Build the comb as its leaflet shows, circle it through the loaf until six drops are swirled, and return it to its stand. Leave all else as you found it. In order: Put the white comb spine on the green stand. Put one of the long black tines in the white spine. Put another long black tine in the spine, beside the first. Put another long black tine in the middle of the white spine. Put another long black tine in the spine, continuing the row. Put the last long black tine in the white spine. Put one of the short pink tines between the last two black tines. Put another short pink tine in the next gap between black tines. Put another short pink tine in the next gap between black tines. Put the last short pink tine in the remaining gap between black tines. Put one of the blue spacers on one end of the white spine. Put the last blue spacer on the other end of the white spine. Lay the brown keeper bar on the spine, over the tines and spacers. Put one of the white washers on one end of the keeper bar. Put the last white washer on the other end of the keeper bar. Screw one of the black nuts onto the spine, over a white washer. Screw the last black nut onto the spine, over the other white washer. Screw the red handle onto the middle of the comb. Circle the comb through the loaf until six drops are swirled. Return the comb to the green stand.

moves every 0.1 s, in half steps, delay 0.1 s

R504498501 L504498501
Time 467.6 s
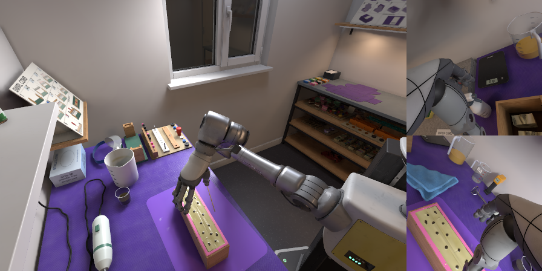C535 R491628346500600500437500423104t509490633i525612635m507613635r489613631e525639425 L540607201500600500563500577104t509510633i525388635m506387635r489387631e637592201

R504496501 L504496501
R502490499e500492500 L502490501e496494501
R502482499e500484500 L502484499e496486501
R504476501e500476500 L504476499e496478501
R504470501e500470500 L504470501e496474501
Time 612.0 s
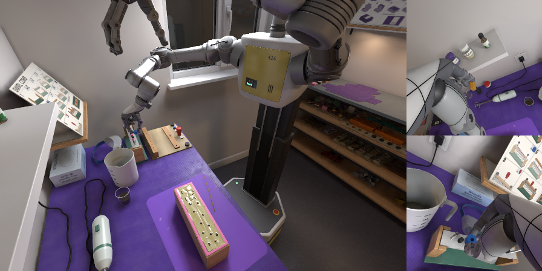C535 R411628442501600500401501486006t516534634i517565635m507548570r489546562e440565533 L460520373500600500575500566104t509510633i525388635m506387635r489387631e556505357

hold
hold
hold
hold
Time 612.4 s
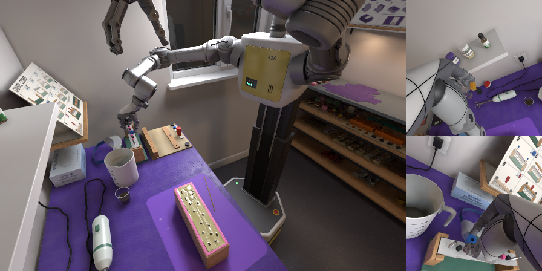C535 R410628442500600500401500486006t516534634i517565635m507548570r489546562e440565533 L460520373500600500575500566104t509510633i525388635m506387635r489387631e556505357

hold
R503500499
hold
hold
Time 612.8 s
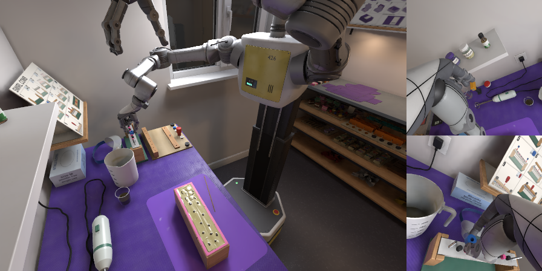C535 R410628441500600500401500486006t516534634i517565635m507548570r489546562e440565533 L460520373500600500575500566104t509510633i525388635m506387635r489387631e556505357

hold
R512506484
R517512470
R515514474
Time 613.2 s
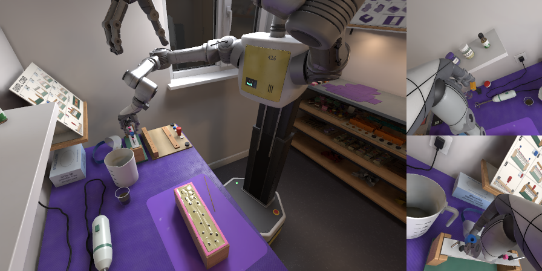C535 R411630438500600500401500485006t516534634i517565635m507548570r489546562e439567529 L460520373500600500575500566104t509510633i525388635m506387635r489387631e556505357

R510514487
R505514498500500500500
R503512502e503518495
R503506502
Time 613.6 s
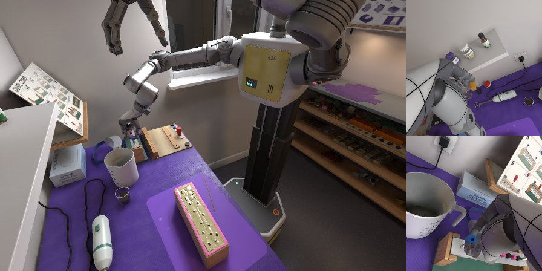C535 R412633437500600500401500485006t516534634i517565635m507548570r489546562e439570528 L460520373500600500575500566104t509510633i525388635m506387635r489387631e556505357

hold
hold
hold
hold
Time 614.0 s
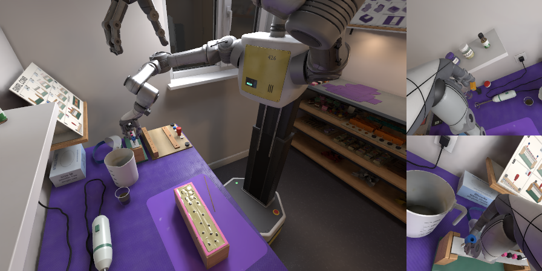C535 R412634437500600500401500485006t516534634i517565635m507548570r489546562e440570528 L460520373500600500575500566104t509510633i525388635m506387635r489387631e556505357

hold
R502496501
hold
hold
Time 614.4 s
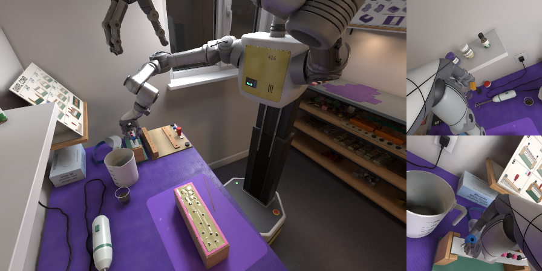C535 R412634437500600500401500485006t516534634i517565635m507548570r489546562e440570528 L460520373500600500575500566104t509510633i525388635m506387635r489387631e556505357

R504496500
hold
R503500499
R503514499
R504528500
R504532500
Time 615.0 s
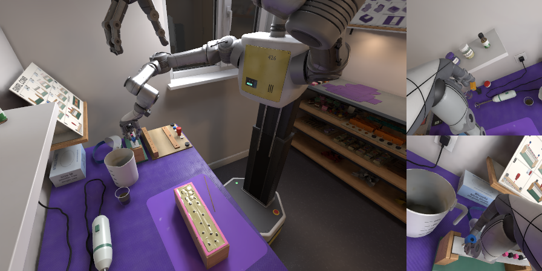C535 R412637437500600500401500485006t516534634i517565635m507548570r489546562e440572528 L460520373500600500575500566104t509510633i525388635m506387635r489387631e556505357

R503530502t501506499i501496499
R503518502t500502500i500498500
Rt500499500i500501500
hold
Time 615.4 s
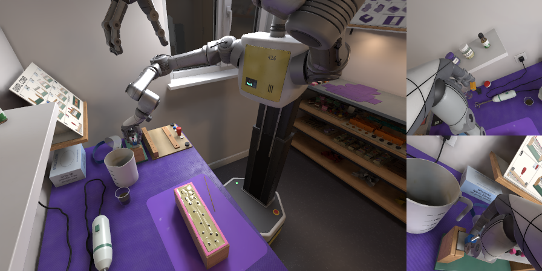C535 R412641437500600500401500485007t516534634i517566636m507548570r489546562e440574527 L460520373500600500575500566104t509510633i525388635m506387635r489387631e556505357

Rt500499500
Rt500499500i500501500
Rt499497500i499503500
R503498499
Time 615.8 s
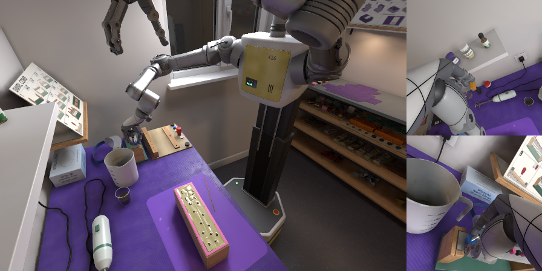C535 R412641437500600500401500485010t515532634i517567635m507548570r489546562e440574528 L460520373500600500575500566104t509510633i525388635m506387635r489387631e556505357

Rt500499500i500503500m500499503r500499503
Ri500502500m500498504r500499506
R503492499m500500507r500498507
R503472499t500497500i500504500r500499505
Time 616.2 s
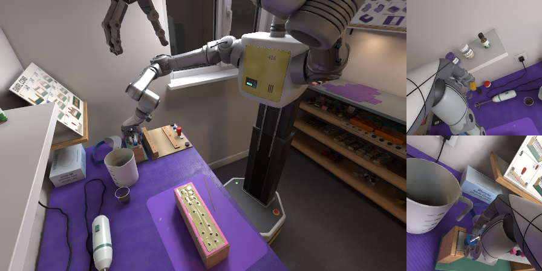C535 R412641437500600500401500485012t515530634i517571635m507546575r489544568e440574527 L460520373500600500575500566104t509510633i525388635m506387635r489387631e556505357

R506450506m499501505r500499503
R518450526500504500500
R529464551500508500500m500500502
R538490572500512500500i499500500m500500501
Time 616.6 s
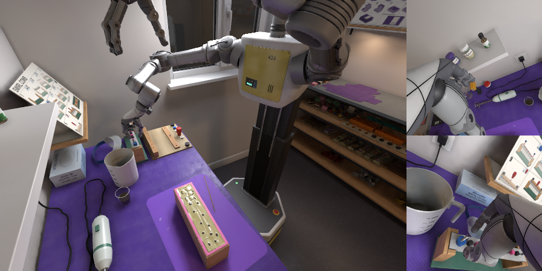C535 R415632442500600500401500488017t515528634i517574635m507547579r490543571e440568533 L460520373500600500575500566104t509510633i525388635m506387635r489387631e556505357

R545512583501514498500
R548524589503514499500
R548526589503514499500r500500501
R548526589501516498500
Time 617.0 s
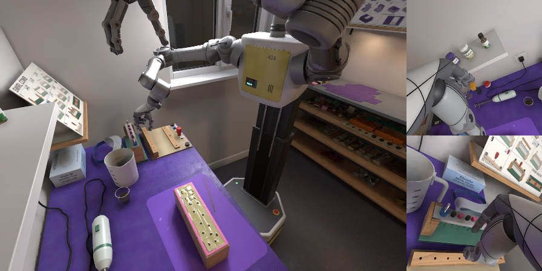C535 R424636461500600500400500498017t515527634i516574635m507547580r490543571e444566547 L460520373500600500575500566104t509510633i525388635m506387635r489387631e556505357

R548526589501516498500
R550526590500514500500
R550526590502514501500
R548524589503514499500
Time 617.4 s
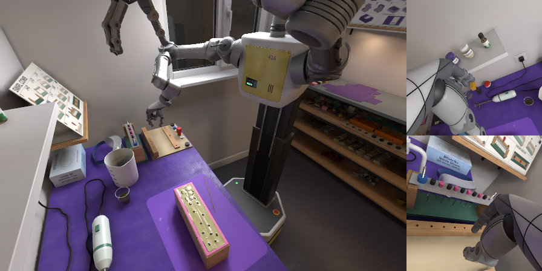C535 R434642480499600499400499509017t515527634i516574635m507547580r489543572e449562560 L460520373500600500575500566104t509510633i525388635m506387635r489387631e556505357

R547524588501514498500
R549526588501514498500
R548528587503514499500
R547540579503514499500
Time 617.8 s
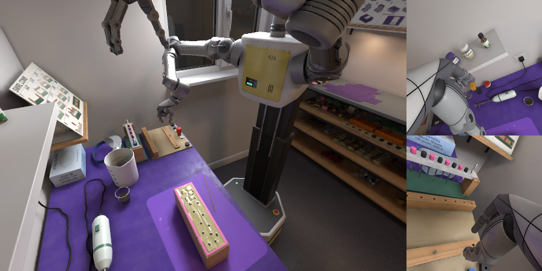C535 R444648500500600500402500520017t515527634i516574635m507547580r489543572e456557570 L460520373500600500575500566104t509510633i525388635m506387635r489387631e556505357

R546552565500512500500
R538554542500506500500
R525544521
R514526508
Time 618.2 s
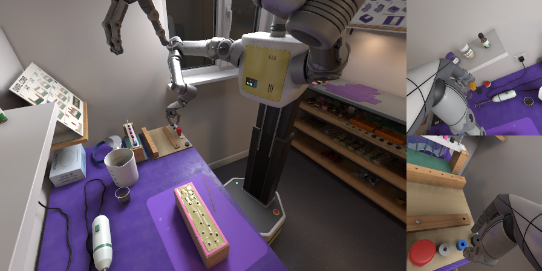C535 R452659510500600500403500525017t515527634i516574635m507547580r489543572e459562574 L460520373500600500575500566104t509510633i525388635m506387635r489387631e556505357

R505506503
hold
hold
R498506495
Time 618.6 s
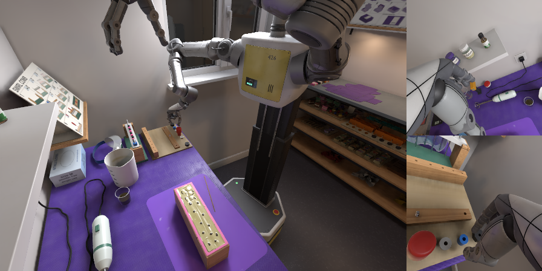C535 R452660510500600500403500525017t515527634i516574635m507547580r489543572e459562574 L460520373500600500575500566104t509510633i525388635m506387635r489387631e556505357

R495516488
R498520492
R499518497
R503510499
